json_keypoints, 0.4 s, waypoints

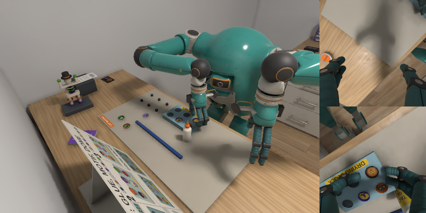R 381 67 34, -1 0 -100, 46 89 0, 49, tips 0 -33 130, 12 32 131, -12 33 130. L 427 318 131, 0 0 -100, -82 -57 0, 126, tips 0 73 146, 12 -71 147, -12 -71 147. Base. Camera 880 442 557, -51 -63 -59, -75 66 -5
{"right": {"points": [382.2, 66.7, 153.8, 365.2, 36.6, 33.9, 396.4, 97.6, 33.7], "thumb": [0.0, -33.1, 129.7], "index": [11.5, 32.2, 130.9], "middle": [-11.5, 33.0, 130.5]}, "left": {"points": [427.8, 317.8, 251.2, 367.5, 276.2, 131.3, 487.2, 360.0, 131.1], "thumb": [0.0, 72.7, 145.5], "index": [11.5, -70.7, 146.7], "middle": [-11.5, -70.9, 147.1]}, "base": [0.0, 0.0, 0.000]}

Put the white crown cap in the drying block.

{"right": {"points": [415.0, 13.2, 163.2, 409.6, -20.6, 43.3, 417.6, 47.0, 43.2], "thumb": [0.0, -33.2, 129.3], "index": [11.5, 32.3, 130.8], "middle": [-11.5, 31.8, 130.5]}, "left": {"points": [427.8, 317.5, 251.3, 367.5, 275.8, 131.4, 487.2, 359.7, 131.2], "thumb": [0.0, 72.9, 145.6], "index": [11.5, -70.6, 146.8], "middle": [-11.5, -71.1, 147.2]}, "base": [0.0, -0.1, 0.000]}
